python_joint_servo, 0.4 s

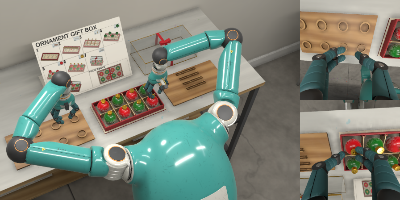R joints 141 69 -97 124 112 -75 -12, 412 -121 95, 0 3 -100, 0 100 3, 24, tips 0 -21 146, 12 21 147, -12 21 147. L joints 118 95 -70 120 -72 97 -36, 430 300 132, 1 4 -100, 0 -100 -4, 23, tips 0 21 145, 12 -19 146, -12 -19 147. Torso joints 360. Base. Camera -585 524 1543, 53 -33 -79, -47 -88 5
right.servo_j([2.464, 1.211, -1.691, 2.156, 1.948, -1.317, -0.202])
right.gripper.move(0.024)
right.move_thumb(0.000, -0.021, 0.146)
right.move_index(0.012, 0.021, 0.147)
right.move_middle(-0.012, 0.021, 0.147)
left.servo_j([2.059, 1.656, -1.224, 2.090, -1.252, 1.691, -0.637])
left.gripper.move(0.023)
left.move_thumb(0.000, 0.021, 0.145)
left.move_index(0.012, -0.019, 0.146)
left.move_middle(-0.012, -0.019, 0.147)
torso.move(0.360)
base.move(0.000, 0.000, 0.000)

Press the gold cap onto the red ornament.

right.servo_j([2.436, 1.173, -1.697, 2.157, 1.913, -1.289, -0.167])
right.gripper.move(0.014)
right.move_thumb(0.000, -0.016, 0.146)
right.move_index(0.012, 0.015, 0.146)
right.move_middle(-0.012, 0.015, 0.147)
left.servo_j([2.059, 1.657, -1.224, 2.090, -1.252, 1.690, -0.638])
